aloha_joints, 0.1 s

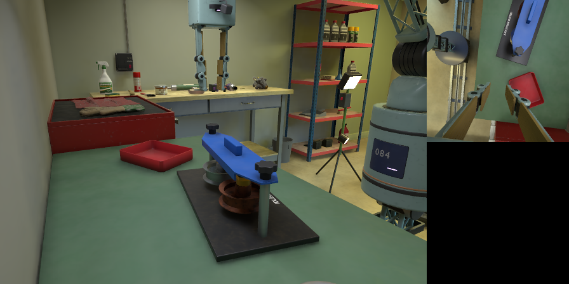R joints 18 29 104 -1 47 73, 716 -234 248, -1 -1 -100, 100 -2 -1, 47. Torso joints 160. Camera 1119 573 314, -43 -86 -28, -89 45 0
[0.321, 0.503, 1.821, -0.022, 0.823, 1.281, 0.27, 0.160]

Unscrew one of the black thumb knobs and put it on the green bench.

[0.264, 0.521, 1.798, -0.005, 0.826, 1.633, 0.27, 0.160]
